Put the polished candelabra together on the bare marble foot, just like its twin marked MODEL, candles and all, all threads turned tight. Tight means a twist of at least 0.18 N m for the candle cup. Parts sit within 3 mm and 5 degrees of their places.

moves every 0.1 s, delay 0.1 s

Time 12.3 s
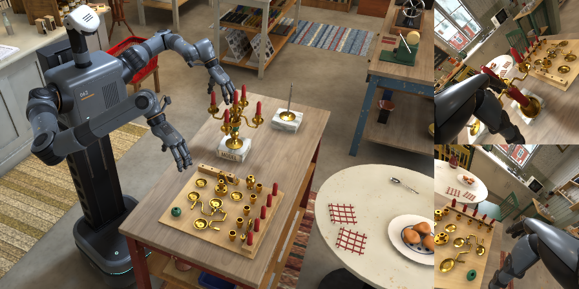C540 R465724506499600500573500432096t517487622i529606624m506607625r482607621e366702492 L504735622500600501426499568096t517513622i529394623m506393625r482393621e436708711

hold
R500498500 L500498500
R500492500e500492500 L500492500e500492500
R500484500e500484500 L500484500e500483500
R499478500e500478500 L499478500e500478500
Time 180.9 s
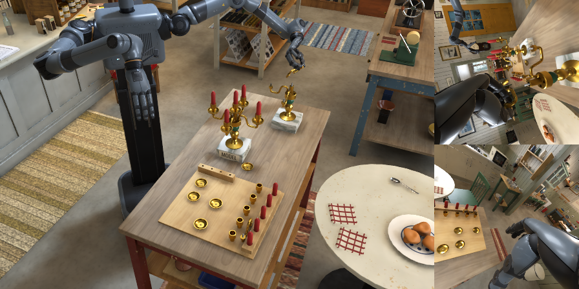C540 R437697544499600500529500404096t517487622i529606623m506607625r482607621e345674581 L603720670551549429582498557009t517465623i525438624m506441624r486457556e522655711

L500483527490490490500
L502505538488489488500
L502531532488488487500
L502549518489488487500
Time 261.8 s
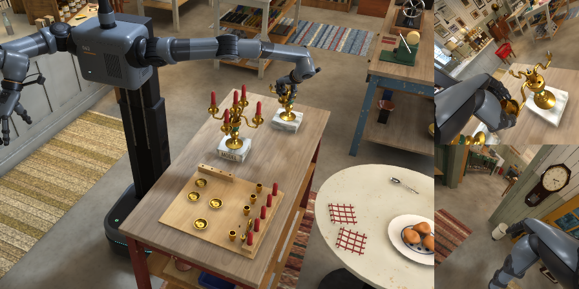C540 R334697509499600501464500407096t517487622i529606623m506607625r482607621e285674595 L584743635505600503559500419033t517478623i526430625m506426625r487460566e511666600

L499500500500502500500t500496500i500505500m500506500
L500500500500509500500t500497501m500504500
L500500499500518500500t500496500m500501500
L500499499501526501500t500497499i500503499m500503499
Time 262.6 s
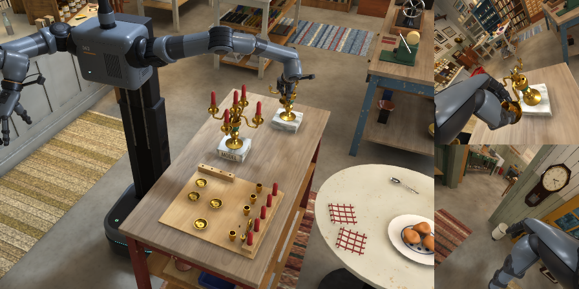C540 R334697509499600501464500407096t517487622i529606623m506607625r482607621e285674595 L584743634505600502503502400018t518471623i525438624m506436624r487460564e505654590

L500499499502539501500t498491498r500500497
L500499498501533501500t497491498m500507498
L499499499500525501500t497493498i500501500m500507498r500500497
L500500500500514500500t497494498
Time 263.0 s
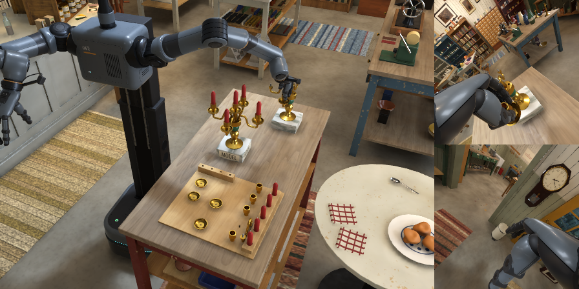C540 R334697509499600501464500407096t517487622i529606623m506607625r482607621e285674595 L584742634505600503452505412015t519470623i525441623m506435625r487460561e500645586

L500500500t497496499i500499501m500507498r500499497
L500500500500501500500t498499500i500499500m500506498
Lt498501500i500498500m500504498r500499499
Lt498501500r500499501
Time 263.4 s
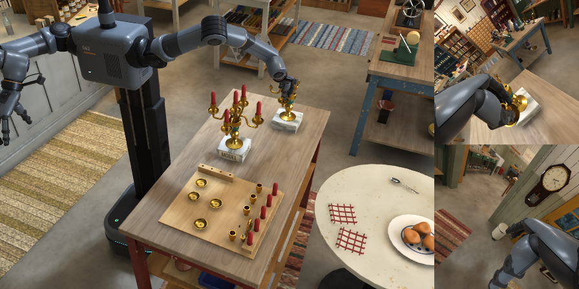C540 R334697509499600501464500407096t517487622i529606623m506607625r482607621e285674595 L584742634505600503444505417016t517470623i525441624m506435625r487459558e499643587

Lr500500502
Lt499500500
Lt500499500m500501500r500501500
Lt501500500m500499500r500500498
L500499499t501501500i500499500m500499500
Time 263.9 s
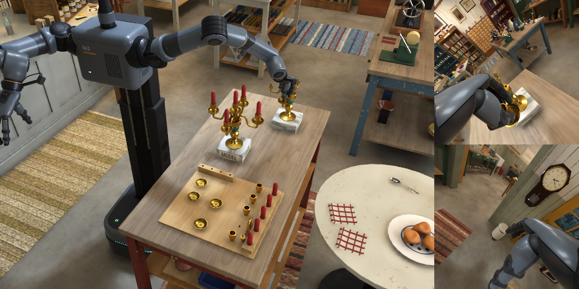C540 R334697509499600501464500407096t517487622i529606623m506607625r482607621e285674595 L584742634505600503445505417019t516472623i525439624m506435625r487459560e499643587

Lt500502500i500498500m500498500
L499500501501500501500t500503500i500497500m500498500
L497500502502499502500t500505500i501493500m500495500r500500501
L497500502501491502500t500506500i501490500m500494499r500501505
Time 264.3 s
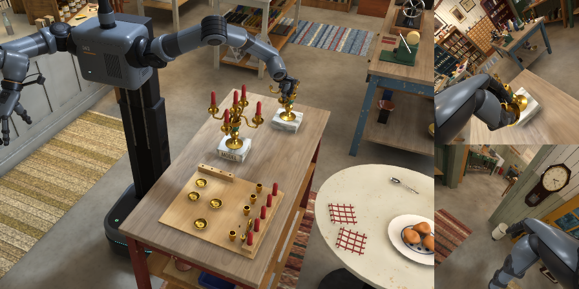C540 R334697509499600501464500407096t517487622i529606623m506607625r482607621e285674595 L583742634504600504445505417022t517474623i525438624m506432625r487459558e499643587

L497500502500481500500i501491501
L497501503500471499500r500501506
L498500502500464498500r500500505
L499500502500461498500i500499500
